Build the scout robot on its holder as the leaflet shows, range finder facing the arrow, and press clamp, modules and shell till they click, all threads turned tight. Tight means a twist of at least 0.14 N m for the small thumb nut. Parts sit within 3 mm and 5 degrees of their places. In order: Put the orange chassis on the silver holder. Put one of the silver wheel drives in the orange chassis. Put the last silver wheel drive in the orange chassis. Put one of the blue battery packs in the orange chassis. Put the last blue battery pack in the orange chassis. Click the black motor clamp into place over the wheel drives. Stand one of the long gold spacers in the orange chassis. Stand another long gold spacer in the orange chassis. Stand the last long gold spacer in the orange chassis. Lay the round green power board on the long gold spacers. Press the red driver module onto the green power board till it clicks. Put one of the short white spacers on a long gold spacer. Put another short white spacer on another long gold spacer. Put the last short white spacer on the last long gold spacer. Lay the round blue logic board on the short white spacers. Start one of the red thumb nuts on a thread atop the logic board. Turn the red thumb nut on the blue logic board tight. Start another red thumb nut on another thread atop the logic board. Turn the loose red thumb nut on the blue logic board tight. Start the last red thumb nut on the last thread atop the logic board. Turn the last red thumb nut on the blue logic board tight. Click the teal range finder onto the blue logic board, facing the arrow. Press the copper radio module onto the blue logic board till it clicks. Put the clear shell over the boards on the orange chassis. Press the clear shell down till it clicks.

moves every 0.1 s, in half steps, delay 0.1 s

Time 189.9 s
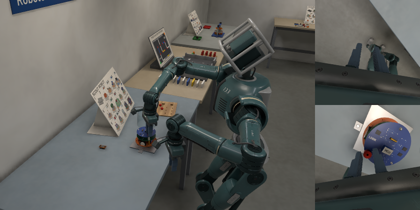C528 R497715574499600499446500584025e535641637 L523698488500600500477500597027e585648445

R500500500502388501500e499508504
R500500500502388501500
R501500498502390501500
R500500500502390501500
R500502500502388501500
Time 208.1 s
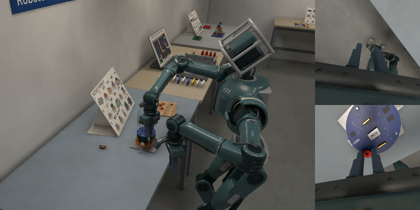C528 R498716573500600497575502566018e536636635 L523698488500600500477500597027e585649445

hold
R501500503500502500500
hold
R501500503500502500510
R500500500500500500506
hold
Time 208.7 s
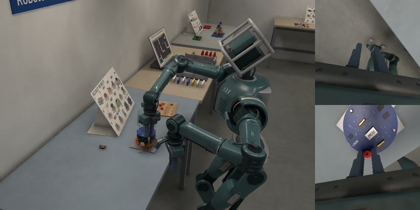C528 R498716574499600497577502564024e536636635 L523698489500600500477500597027e585649445

R500500500
hold
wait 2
R501480503
R502462511
R507466546
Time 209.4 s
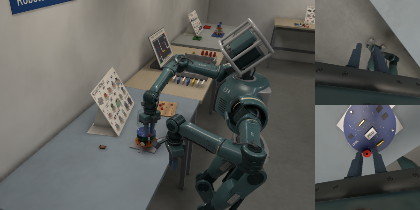C528 R498712574499600497577502564024e536634637 L523698488500600500477500597027e585649445

R514486579e513470569
R516498601
R518500604501500498500
R519500607
R519498607501498498500
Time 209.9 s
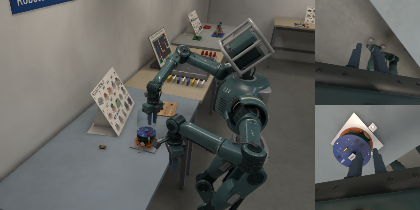C528 R502710599499600498577502564024e542628658 L523698488500600500477500597027e585648445

R517498606
R519500607
R517500606503500499500
R518500604
R517498606e555518576
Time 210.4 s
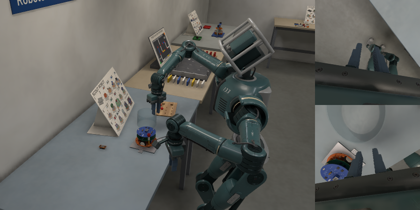C528 R507710627499600498576502565024e554628680 L523698489500600500477500597027e585648445

R519500607501498498500e559524574
R519500607e562524569
R519500607e563532564
R517498606503500499500e564534558
R519500607e564526548
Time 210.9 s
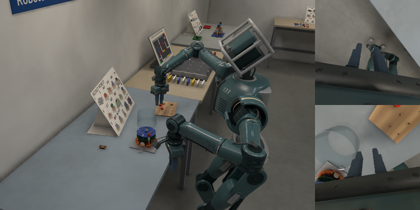C528 R511709655500600499575501566024e571635698 L523698489500600500477500597027e585649445

R517502606e562520540
R518506602e557534537
R515522585503498499500e544536528
R511542566
R507552536 L500502500
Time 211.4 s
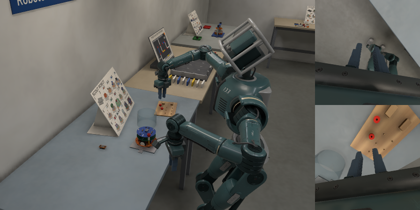C528 R515714678500600500575500566024e584643706 L523698489500600500477500597027e585649445

R503548517
R501530503
R500510500
hold
hold
R501518498500500500503
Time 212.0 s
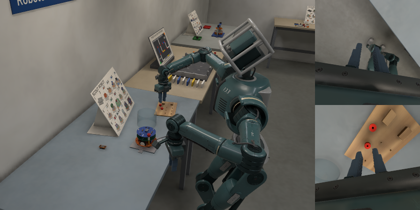C528 R516720680500600500575500566024e584645707 L523698489500600500477500597027e585649445

R501538498
R501550498
R501548498e489522498
R501542498e489524498
R500534500500500500500
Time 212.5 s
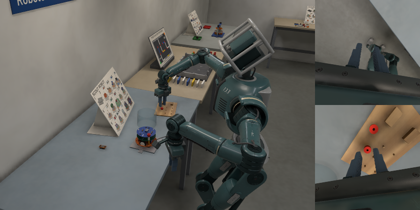C528 R516730680500600500575500566027e581649706 L523698489500600500477500597027e585648445

R500518500
hold
hold
R500500500500500500473
hold
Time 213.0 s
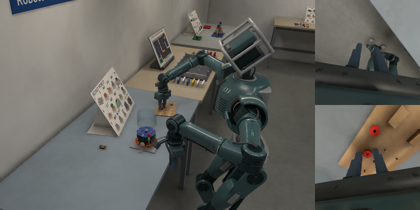C528 R516734680500600500575500566027e581650706 L523698489500600500477500597027e585648445

hold
hold
R500496500
R500480500
R500460500
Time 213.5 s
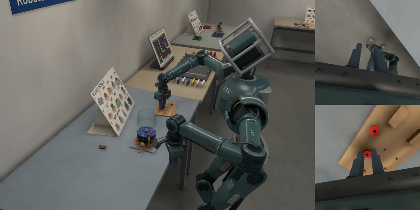C528 R516732680500600500575500566018e581650706 L523698489500600500477500597027e585648445

R499446494500494500500
R497440486500482500500
R496444471500460500500
R493454457499438497500
R489468444501422498500e471482485
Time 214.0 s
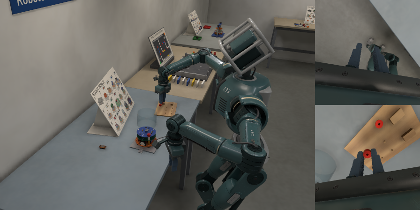C528 R515718675500600500554500584018e582646706 L523698489500600500477500597027e585648445

R488480439500414500500e468484483
R491486438500412500500e468488483
R491488438498412499500e466492482
R491488438500412500500e464490478
R491488438500414500500e465488476
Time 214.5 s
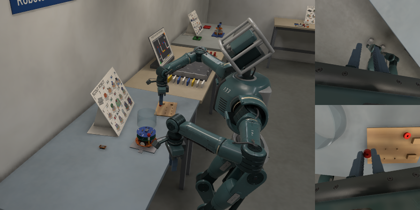C528 R513714659500600501478499598018e573643701 L523698489500600500477500597027e585648445

R490488437500412500500
R491488436498412499500
R491490438500412500500
R491488438500412500500
R490488437500412500500
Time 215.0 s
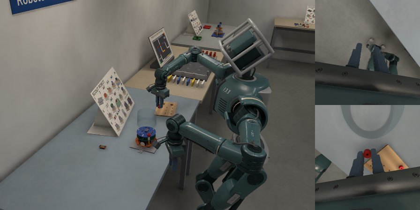C528 R511711642499600501415499552018e563641694 L523698489500600500477500597027e585649445

R490488437497412501500e465490466
R490490437497412501500
R491488438500412500500
R491488438500412500500
R491488438500412500500
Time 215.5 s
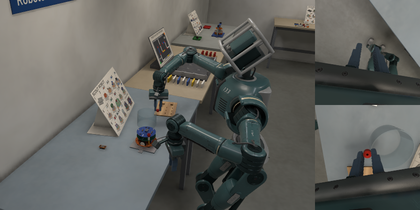C528 R508708626499600499403499475018e554640685 L523698489500600500477500597027e585648445

R491488438500412500500
R491488438499412502500e470496458
R491490438499412502500e472496456
R491488438500412500500e473496455
R491488438500412500500
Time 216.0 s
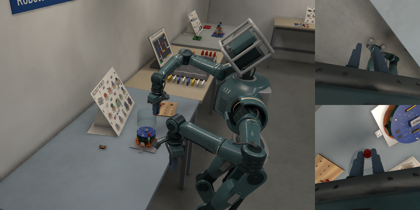C528 R506705610500600499451499413018e546639673 L523698489500600500477500597027e585649445

R491490438500412500500
R491492438500412500500
R490498440500414500500
R491514446500422500500
R494532455500434500500
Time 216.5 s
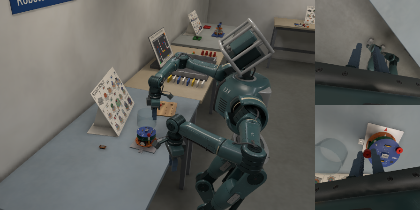C528 R503704594501600499526499403018e539642660 L523698489500600500477500597027e585648445

R496544473500460500500
R498544489500482500500
R499528497
hold
hold
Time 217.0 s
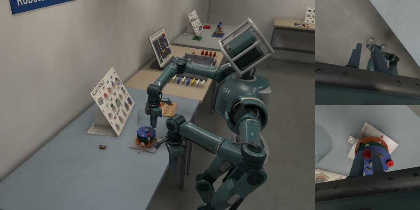C528 R503712590501600499543499410018e537647657 L523698489500600500477500597027e585648445

hold
R500504500
R500506500
R500508500
R500508500
R500510500
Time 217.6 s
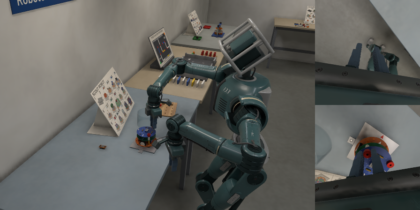C528 R503714590501600499543498410018e537648656 L523698489500600500477500597027e585649445

R500510500500506500500
R500506500500544500500
R499504502500586500500e502488501
R499504502500610500500
R499504502501614498500
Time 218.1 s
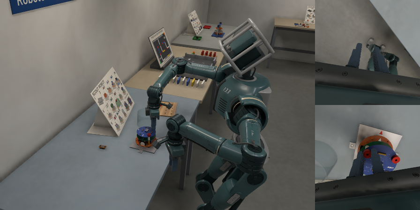C528 R503715590501600499495499400018e537646656 L523698489500600500477500597027e585649445

R499504502501614498500
R500504500503614499500
R500504500503614499500
R500504500501614498500
R500504500500614500500e501488498
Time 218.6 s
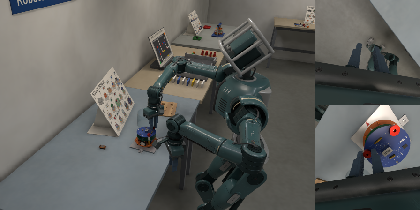C528 R503715590501600499412501452018e537645656 L523698489500600500477500597027e585649445

R500504500500614500500
R500504500501614498500
R500504500501612498500
R500504500501614498500
R500504500501614498500e500484493
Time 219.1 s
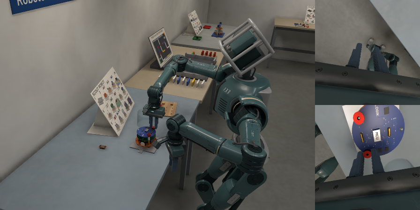C528 R503715590501600499413501549018e537643655 L523698489500600500477500597027e585649445

R500504500501614498500
R500504500501614498500
R500504500501614498500
R499504502501614498500
R497502501501614498500
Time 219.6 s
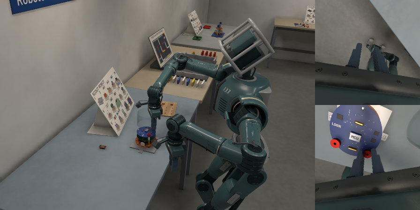C528 R503715590501600499496501600018e538639654 L523698489500600500477500597027e585648445

R497502501503614499500e502480489
R499502502503614499500
R499502502503614499500
R499502502501614498500
R499502502501612498500
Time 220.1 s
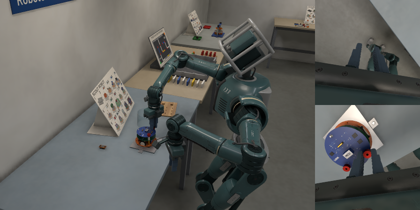C528 R503715590501600498583500555018e538635652 L523698489500600500477500597027e585649445

R499502502501612498500
R499502502501604498500
R499502502501568498500
R499502502501528498500
hold
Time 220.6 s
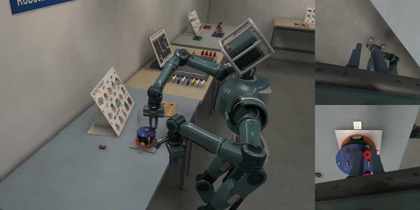C528 R503715590501600498599499487018e539632651 L523698489500600500477500597027e585649445

hold
R500502500500454500510
R500500500500408500507
R500498500500388500500e498512506
R500496500499390502500
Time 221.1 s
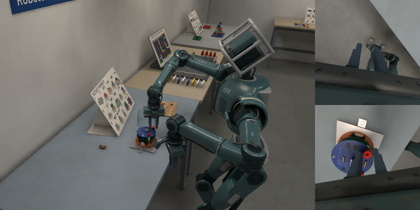C528 R503715590501600499593499538025e538634652 L523698489500600500477500597027e585649445

R500498500499390502500
R500500500501388503500
R500500500501388503500
R500502500499388502500
R500502500500388500500
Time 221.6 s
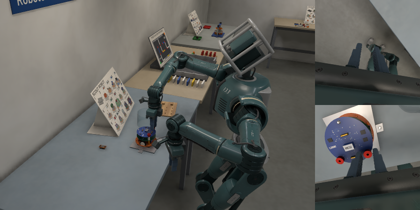C528 R503715590501600499518501598025e538638654 L523698489500600500477500597027e585649445

R500500500499390502500
R500500500499388502500
R500500500499388502500e501504506
R500500500499388502500
R501500498499388502500
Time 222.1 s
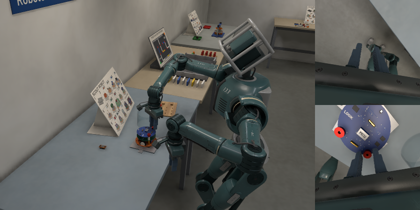C528 R503715590500600498426502567025e538641655 L523698489500600500477500597027e585649445

R500500500500390500500
R500500500499390502500
R500500500499388502500
R500502500499388502500
R500500500499388502500
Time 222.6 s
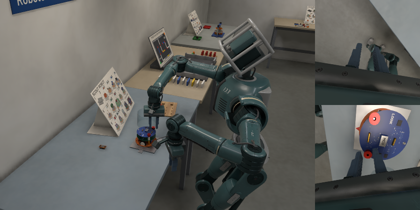C528 R503715590501600498404500474025e537645656 L523698489500600500477500597027e585649445

R500500500499388502500
R500500500501390503500
R500500500501390503500e500502500
R501500498500388500500
R501500498500388500500
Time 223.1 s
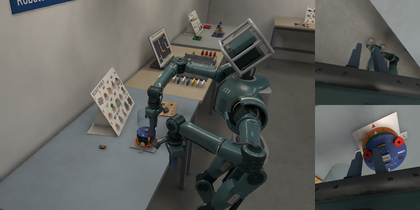C528 R503715590501600498471499404025e537647657 L523698489500600500477500597027e585649445

R500500500499388502500
R501500503499388502500
R500500500500388500500
R500500500500396500500
R500502500499432502500
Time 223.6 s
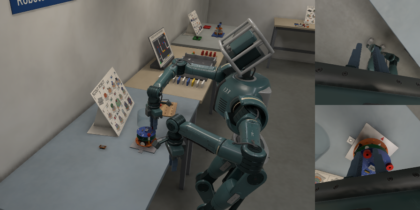C528 R503715590502600499564498423025e537649657 L523698489500600500477500597027e585649445

hold
R500500500500496500500
hold
hold
R500500500500508500475
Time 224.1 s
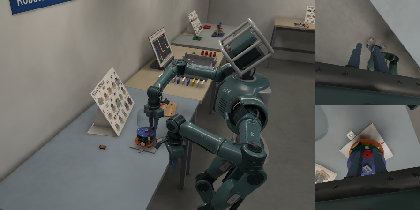C528 R503715590502600498573498431025e537649657 L523698489500600500477500597027e585649445

R500500500500522500500e499492497
R500500500501556498500
R500500500501590498500
R500500500501608498500
R500500500501612498500
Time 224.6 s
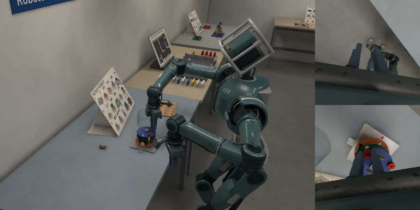C528 R503715590502600498523498403018e537648657 L523698489500600500477500597027e585649445

R500500500501610498500e499490497
R500500500503610499500
R500500500504610498500
R500500500501612498500
R500500500501612498500
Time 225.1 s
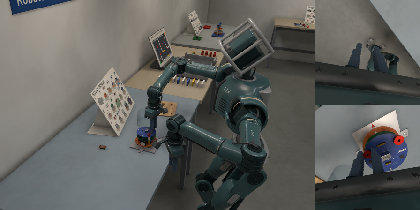C528 R503715590502600498430500428018e537646656 L523698489500600500477500597027e585648445

R500500500501610498500e501486496
R500500500502612497500
R500500500502610497500
R500500500501610498500
R500500500501610498500
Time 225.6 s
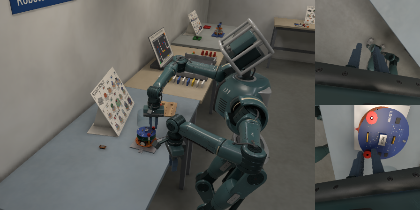C528 R503715590501600498402502520018e537643656 L523698489500600500477500597027e585649445

R500500500501612498500
R500500500501612498500e500484493
R500500500501610498500
R500500500501610498500
R500500500501612498500
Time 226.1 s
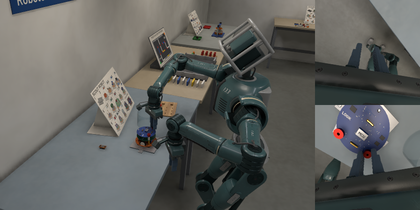C528 R503715590501600498464502593018e538640655 L523698489500600500477500597027e585649445

R500500500501610498500
R500500500501612498500e501482491
R500500500501612498500
R500500500501612498500
R499500502502610497500
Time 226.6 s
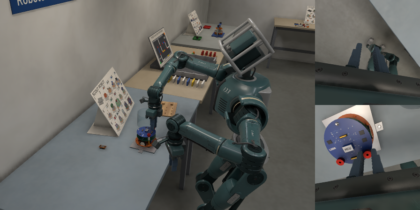C528 R503715590501600498560501580018e538636653 L523698489500600500477500597027e585648445

R500500500502610497500
R500500500501612498500e503478488
R500500500501610498500
R500500500501604498500
R500500500501566498500
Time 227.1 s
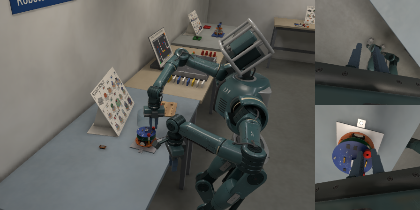C528 R503715590501600498600499495018e539631650 L523698489500600500477500597027e585649445

R500500500501526498500
hold
hold
R500500500498454499510
R500500500498410499507
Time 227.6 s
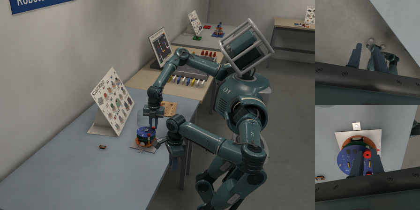C528 R503715590501600499600499495018e539632650 L523698489500600500477500597027e585649445

R500498500500390500500
R503498499500388500500
R501498498499388502500
R500498500499388502500
R500500500500388500500
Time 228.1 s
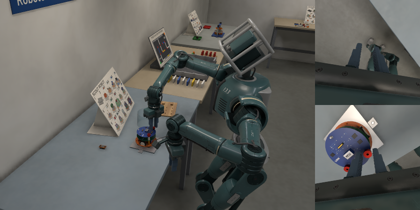C528 R503715590501600499558500581025e538636653 L523698489500600500477500597027e585649445

R500502500500388500500e498512503
R500502500500386500500
R502500501499388502500
R500500500497388501500
R500500500499388502500
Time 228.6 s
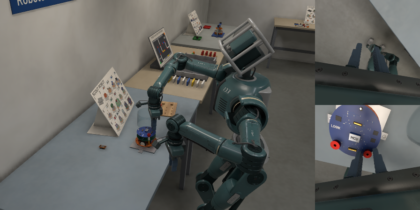C528 R503715590501600499461501592025e537640654 L523698489500600500477500597027e585648445

R500500500500388500500
R500500500500388500500
R500500500499388502500
R500502500499388502500e501504503
R500500500500388500500
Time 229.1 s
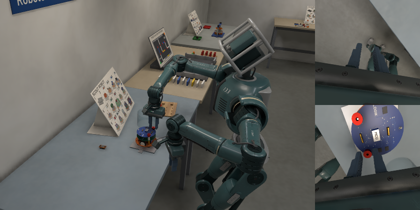C528 R503715590500600499401501516025e537643655 L523698489500600500477500597027e585649445

R500500500500388500500
R500500500500390500500
R500500500499388502500
R500500500499388502500
R500502500500388500500
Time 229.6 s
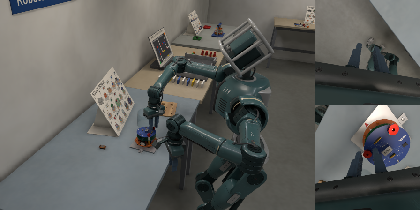C528 R503715590500600499435499424025e537646656 L523698489500600500477500597027e585649445

R500500500500388500500
R498500499498388499500e500502500
R500500500500388500500
R500500500499388502500
R503500499499388502500
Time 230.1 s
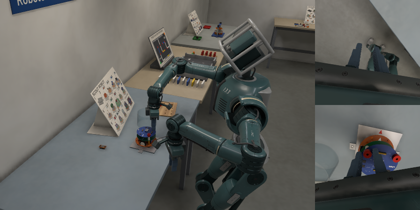C528 R503715590501600498530498405025e537647657 L523698489500600500477500597027e585649445

R502500501500396500500
R500500500500432500500
hold
R500500500500496500500
hold
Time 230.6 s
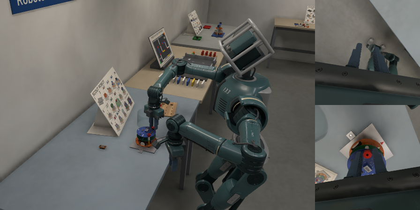C528 R503715590501600498572498431025e537649657 L523698489500600500477500597027e585649445

R500500500500502500475
R498500499500508500500
R500500500500520500500
R501500498500556500500
R500500500501590498500
R500500500501606498500e499492497
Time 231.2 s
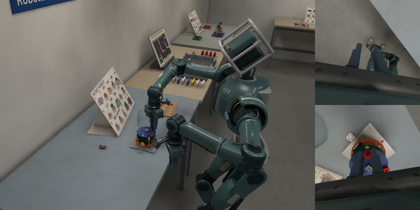C528 R503715590501600498550498413017e537648657 L523698489500600500477500597027e585649445

R500500500501610498500
R498500499501612498500
R498500499501612498500e501486496
R498500499501610498500
R500500500501610498500
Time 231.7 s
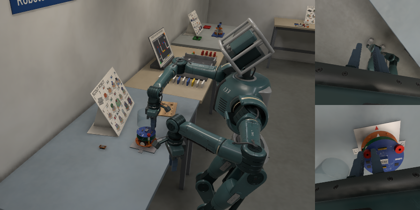C528 R503715590501600498454499411017e537646656 L523698489500600500477500597027e585649445

R499500502501610498500
R499502502501610498500
R499500502501612498500
R500500500501612498500
R500500500501610498500e501486496
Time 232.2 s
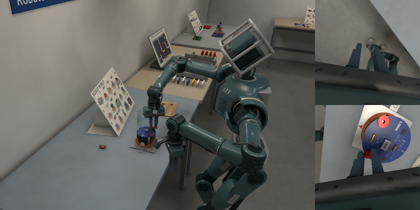C528 R503715590501600498400501490017e537644656 L523698489500600500477500597027e585649445

R500500500501610498500
R500500500501612498500
R500500500501610498500
R502500501499610497500
R502500501499610497500e502484497
